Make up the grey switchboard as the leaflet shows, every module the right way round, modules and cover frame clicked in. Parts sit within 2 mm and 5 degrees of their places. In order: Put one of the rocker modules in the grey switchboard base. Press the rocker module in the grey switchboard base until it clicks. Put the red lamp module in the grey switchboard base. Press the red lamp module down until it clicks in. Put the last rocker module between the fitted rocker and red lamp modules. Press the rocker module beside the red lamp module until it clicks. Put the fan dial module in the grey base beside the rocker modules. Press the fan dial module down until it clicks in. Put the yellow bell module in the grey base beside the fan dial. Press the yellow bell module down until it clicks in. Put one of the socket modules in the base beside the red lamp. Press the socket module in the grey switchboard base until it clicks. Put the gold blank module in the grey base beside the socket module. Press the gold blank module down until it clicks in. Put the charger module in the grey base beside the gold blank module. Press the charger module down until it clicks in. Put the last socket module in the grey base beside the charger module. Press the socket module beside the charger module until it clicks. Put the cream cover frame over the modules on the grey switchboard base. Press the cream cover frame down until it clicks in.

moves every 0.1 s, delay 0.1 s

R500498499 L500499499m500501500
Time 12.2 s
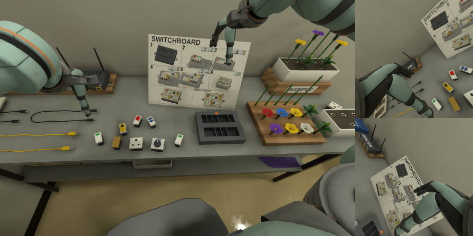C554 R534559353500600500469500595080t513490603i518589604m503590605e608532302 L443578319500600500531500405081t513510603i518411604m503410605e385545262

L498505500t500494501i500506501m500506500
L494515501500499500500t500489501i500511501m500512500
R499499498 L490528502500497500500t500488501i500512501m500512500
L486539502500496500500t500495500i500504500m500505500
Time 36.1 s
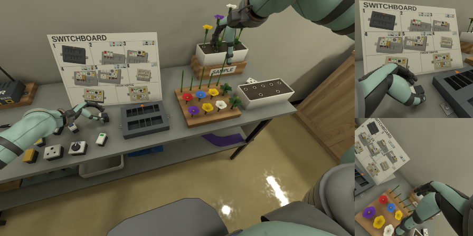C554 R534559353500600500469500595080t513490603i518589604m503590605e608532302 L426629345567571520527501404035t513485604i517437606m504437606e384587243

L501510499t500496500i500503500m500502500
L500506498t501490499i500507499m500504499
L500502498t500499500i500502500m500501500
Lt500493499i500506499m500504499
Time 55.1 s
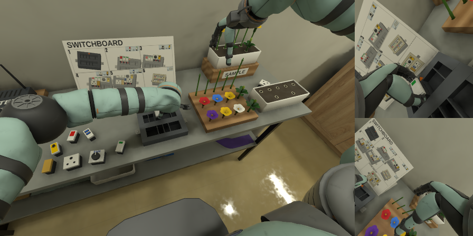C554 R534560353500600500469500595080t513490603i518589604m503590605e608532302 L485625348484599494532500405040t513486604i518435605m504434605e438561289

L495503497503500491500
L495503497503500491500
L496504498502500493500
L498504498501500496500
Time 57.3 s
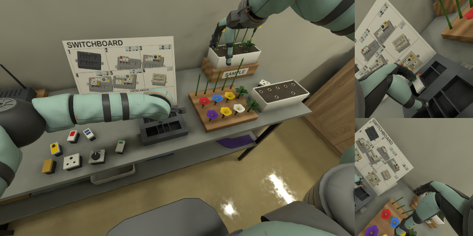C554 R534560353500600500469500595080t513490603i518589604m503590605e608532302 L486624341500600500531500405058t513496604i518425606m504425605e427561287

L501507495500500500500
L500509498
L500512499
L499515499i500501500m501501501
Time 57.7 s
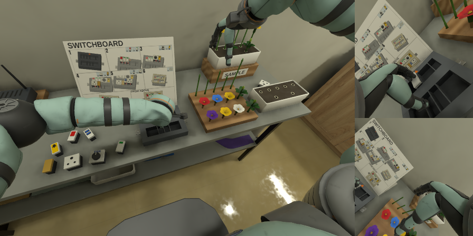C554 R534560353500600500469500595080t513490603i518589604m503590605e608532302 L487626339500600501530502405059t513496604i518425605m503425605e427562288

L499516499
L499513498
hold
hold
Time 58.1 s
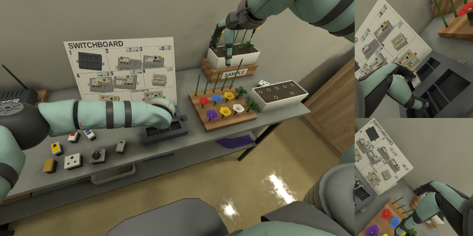C553 R534560354500600500469500595080t513490603i518589604m503590605e608533304 L486628341499600504530504405059t513496604i518425605m503425604e427564289

L500504499498500499500m501502502
L498496498500500499500
L488493496499501499500
L476493494
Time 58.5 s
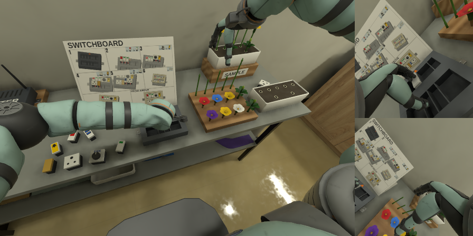C554 R534560353500600499469500595080t513490603i518589604m503590605e608532302 L486627339499600505531505405058t513496604i518425605m503426605e427563287

L463492491499502500500m500499500
L452491490499504500500m500499499e456489485
L448492490499504500500e453487480
L447493490499504500500e454489475
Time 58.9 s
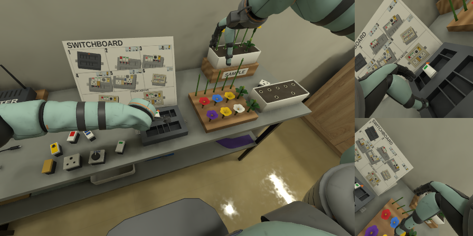C554 R534559352500600500469500595080t513490603i518589604m503590605e608532302 L471624336500600504527504404058t513496604i518426605m504426606e411560282

L448494490498505500500e456490471
L448496489498505500500e460491469
L448497488499505500500e463491466
L447498488499505500500e467491465
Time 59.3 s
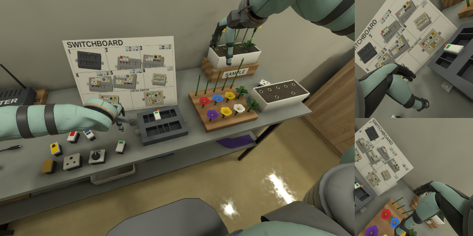C554 R534559353500600500469500595080t513490603i518589604m503590605e608532301 L445622331500600503519502402058t513496604i518426605m504425605e388554266

L448498488499505500500e471490464
L448499488499505500500e475490464
L448500488499504500500e480490466
L450501488499504500500
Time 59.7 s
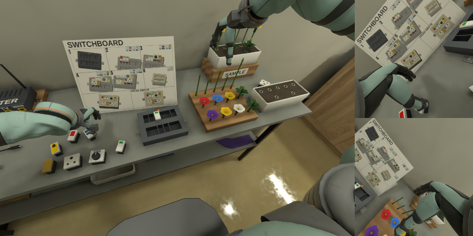C554 R534559353500600500469500595080t513490603i518589604m503590605e609532302 L422622326501600501511501401058t513496604i518426605m504425605e377549249

L456501489499504500500
L464502491
L477505495500501501500
L490506497500501501500
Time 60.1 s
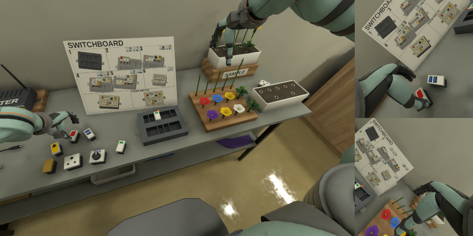C554 R534560353500600500469500595080t513490603i518589604m503590605e609532302 L406623323501600500507500400058t513496604i518426605m504425605e373547241

L496504498
L499502499
hold
hold
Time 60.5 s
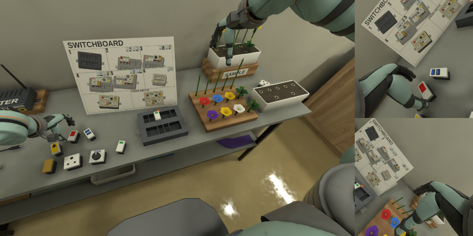C554 R534560353500600500469500595080t513490603i518589604m503590605e608532302 L402626322500600500506500400058t513496604i518426605m504425605e372548240

hold
L501503499
L502509500
L502512500
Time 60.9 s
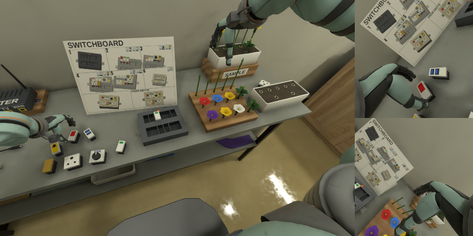C554 R534560353500600500469500595080t513490603i518589604m503590605e608532302 L403627322500600500506500400058t513496604i518426605m504425605e372549240

L501512500t500496500i500502500m500503500
L500510499m500501500
L500506499t500489500i500506500m500503500
L500503499t500497500i500501500m500501500
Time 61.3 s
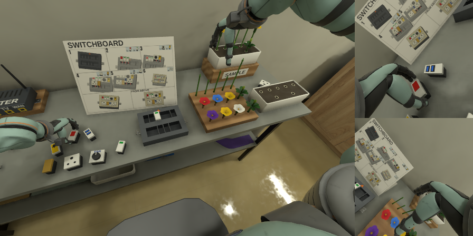C554 R534560353500600500469500595080t513490603i518589604m503590605e609532302 L403633322500600500506500400053t513493604i518428605m504427605e373552241

Lt499501500i500501500m500502500
Li500499500
Lt500498500i500503500m500503500
Lt500495500i500505500m500505500
hold
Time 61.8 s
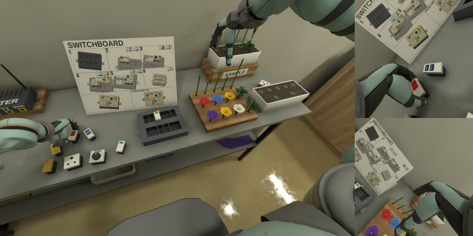C554 R534560353500600500469500595080t513490603i518589604m503590605e608532302 L403634322500600500506500400049t513491604i518430605m504429605e373553241

Lt500496500i500505500m500505500
Lt499500500i500501500m499500500
Lt500492499i500505499m500502499
Lt501483497i500509498m500504499
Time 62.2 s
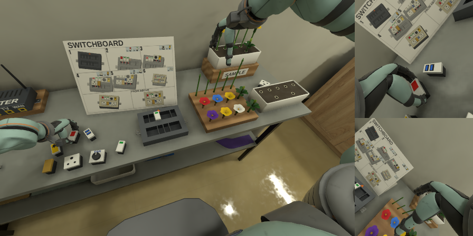C554 R534560353500600500469500595080t513490603i518589604m503590605e608532302 L403633322500600500506500400043t513489605i518434606m504433605e373553241

Lt502478496i500513498m500506499
L501498499t502480496m500506499
L501494499t502479496i499514498m500508499
L500490499
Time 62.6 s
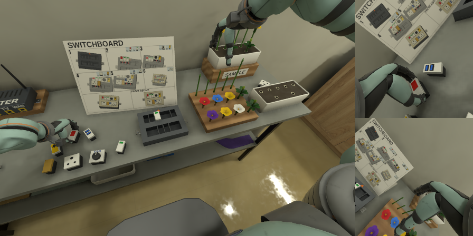C554 R534560353500600500469500595080t513490603i518589604m503590605e608532302 L403633322500600500506500400040t513486604i518434605m504433605e373553241

L500485499
L500482499
L500487499
hold
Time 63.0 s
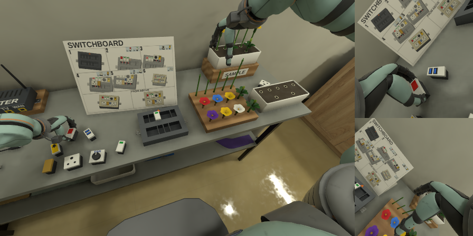C554 R534560353500600500469500595080t513490603i518589604m503590605e608532302 L403627322500600500506500400040t513486604i517434605m503434605e373549240

L501498499
hold
L501497499
L507490501e502493505
L516484504
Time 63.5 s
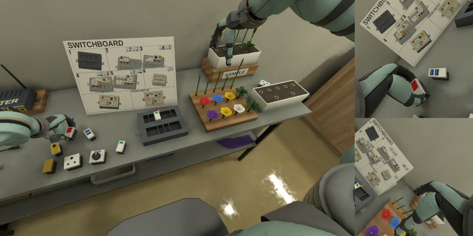C554 R534560353500600500469500595080t513490603i518589604m503590605e609532302 L404626322500600500506500400040t513486605i517434605m503434605e373548241

L532486509499498501500
L545492514499496503500
L551496516500495504500
L553498516500494505500e529508546
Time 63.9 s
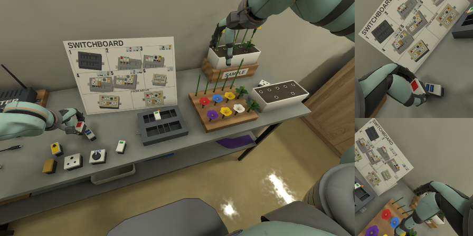C554 R534560353500600500469500595080t513490603i518589604m503590605e609532302 L416622327498600499509500400040t513486605i517434605m503434605e377548249

L553499516499494505500e536506548
L553498515499494505500e541506546
L553496515500493506500e546504543
L553496515500493506500e552503540
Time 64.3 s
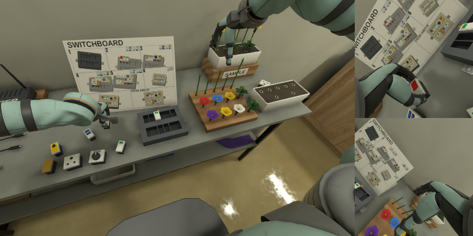C554 R534559353500600500469500595080t513490603i518589604m503590605e608532302 L442621335490599497520499402040t513486605i517434605m503434605e397551274

L552495514499493505500e554502534
L551494513499494504500e554502528
L546496511500497503500e549503520
L537500509500499501500t500479495
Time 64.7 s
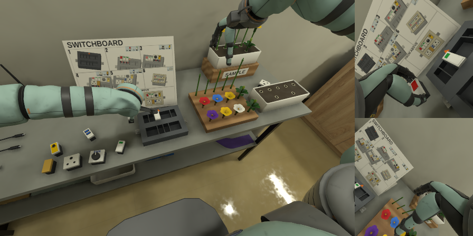C554 R534559352500600500469500595080t513490603i518589604m503590605e608532301 L464620341482598494529499404040t513486605i517434605m503434605e419552286

L522505505
L509509501501500500500
L502506500
L500502499
